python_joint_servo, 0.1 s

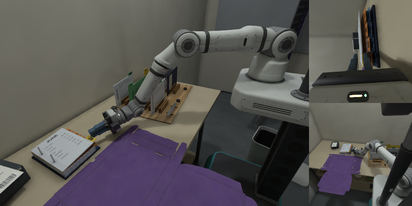R joints -37 83 66 143 53 -76, 650 580 67, 39 90 -18, 1 -20 -98, 17. Torso joints 596. Base. Camera 125 904 535, 46 -73 -51, -86 -51 -3
arm.servo_j([-0.647, 1.440, 1.144, 2.491, 0.921, -1.333])
arm.gripper.move(0.017)
torso.move(0.596)
base.move(0.000, 0.000, 0.000)

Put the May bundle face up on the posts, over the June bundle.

arm.servo_j([-0.637, 1.381, 1.248, 2.474, 0.955, -1.368])
